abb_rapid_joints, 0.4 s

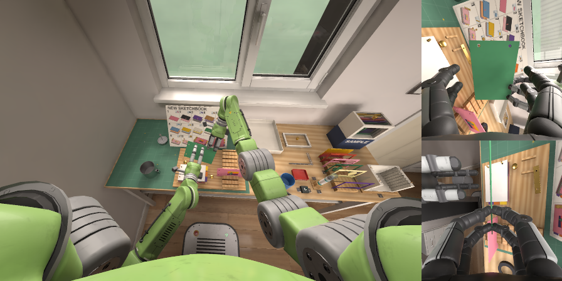R joints -14 26 42 28 143 151 143, 515 17 235, -40 31 -86, 91 -1 -42, 0, tips 19 -5 145, 18 6 146, -18 6 145, -18 -6 145. L joints -33 -41 23 115 123 53 18, 456 99 225, 90 -1 -44, 42 -31 86, 114, tips 18 65 147, 18 -65 146, -18 -65 146, -18 65 146. Torso joints 829. Base. Head 2 55. Camera 105 5 885, 58 2 -82, 4 -100 0
T_ROB_R: MoveAbsJ [-14.3,26.3,41.8,28.2,143.1,150.9,143.0], vmax, fine, tool0;
T_ROB_R: g_MoveTo 0.0;
T_ROB_R: Set_thumb [18.6,-5.3,145.2];
T_ROB_R: Set_index [18.4,5.7,145.7];
T_ROB_R: Set_middle [-18.4,5.5,145.5];
T_ROB_R: Set_ring [-18.4,-5.5,145.3];
T_ROB_L: MoveAbsJ [-33.5,-41.4,23.0,114.7,122.6,53.1,17.7], vmax, fine, tool0;
T_ROB_L: g_MoveTo 114.3;
T_ROB_L: Set_thumb [18.4,65.2,146.7];
T_ROB_L: Set_index [18.4,-65.1,146.4];
T_ROB_L: Set_middle [-18.4,-65.2,146.4];
T_ROB_L: Set_ring [-18.4,64.9,146.2];
Set_torso [828.9];
Set_base [0.0,0.0,0.0];
Set_head [2.4,54.7];

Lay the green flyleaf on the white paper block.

T_ROB_R: MoveAbsJ [-14.3,25.9,41.9,28.8,143.3,150.8,143.2], vmax, fine, tool0;
T_ROB_R: Set_thumb [18.5,21.6,126.9];
T_ROB_R: Set_index [18.4,-33.9,115.2];
T_ROB_R: Set_middle [-18.4,-34.5,114.4];
T_ROB_R: Set_ring [-18.4,32.5,116.3];
T_ROB_L: MoveAbsJ [-29.6,-36.9,22.4,109.8,125.7,47.9,16.8], vmax, fine, tool0;
T_ROB_L: g_MoveTo 114.5;
T_ROB_L: Set_thumb [18.4,64.8,146.8];
T_ROB_L: Set_index [18.4,-65.3,146.3];
T_ROB_L: Set_middle [-18.4,-65.4,146.3];
T_ROB_L: Set_ring [-18.4,65.2,146.2];
Set_base [0.0,0.1,0.0];
